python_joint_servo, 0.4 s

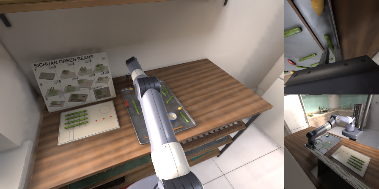R joints 3 79 19 -24 81 87, 742 -125 20, 1 -41 -91, 100 6 -2, 19. Torso joints 505. Base. Camera 21 129 674, 68 -21 -70, -30 -95 0
arm.servo_j([0.051, 1.373, 0.334, -0.424, 1.416, 1.521])
arm.gripper.move(0.019)
torso.move(0.505)
base.move(0.000, 0.000, 0.000)

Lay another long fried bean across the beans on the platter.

arm.servo_j([0.052, 1.372, 0.334, -0.424, 1.417, 1.520])
arm.gripper.move(0.015)
